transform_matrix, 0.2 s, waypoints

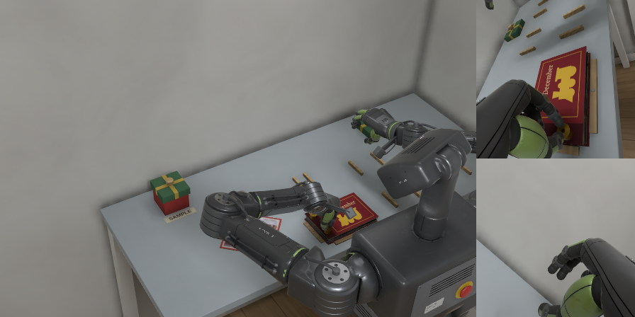R 570 -287 992, 56 -8 -82, 82 12 55, 40, tips 14 19 125, 24 75 125, 6 75 126, -10 40 66, -21 40 59. L 415 -64 848, 1 -1 -100, -51 86 -1, 0, tips 11 -38 122, 19 -57 123, 7 -45 69, -10 -41 62, -21 -41 56. Base. Camera -649 836 2250, 66 -38 -64, -50 -87 0
right matrix: -0.059 0.823 0.565 0.570 0.989 0.123 -0.076 -0.287 -0.132 0.554 -0.822 0.992; gripper: 0.040; thumb: 0.014 0.019 0.125; index: 0.024 0.075 0.125; middle: 0.006 0.075 0.126; ring: -0.010 0.040 0.066; little: -0.021 0.040 0.059
left matrix: -0.860 -0.510 0.014 0.415 -0.510 0.860 -0.008 -0.064 -0.007 -0.014 -1.000 0.848; gripper: 0.000; thumb: 0.011 -0.038 0.122; index: 0.019 -0.057 0.123; middle: 0.007 -0.045 0.069; ring: -0.010 -0.041 0.062; little: -0.021 -0.041 0.056
base: 0.000 0.000 0.000

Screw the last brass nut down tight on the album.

right matrix: -0.059 0.823 0.565 0.570 0.989 0.124 -0.077 -0.287 -0.133 0.554 -0.822 0.992; thumb: 0.015 0.019 0.125; index: 0.024 0.074 0.126; middle: 0.007 0.074 0.125; ring: -0.010 0.040 0.065
left matrix: -0.861 -0.509 0.011 0.414 -0.509 0.861 -0.006 -0.063 -0.006 -0.011 -1.000 0.845; thumb: 0.011 -0.048 0.120; index: 0.022 -0.048 0.120; middle: 0.006 -0.045 0.069; ring: -0.010 -0.041 0.061
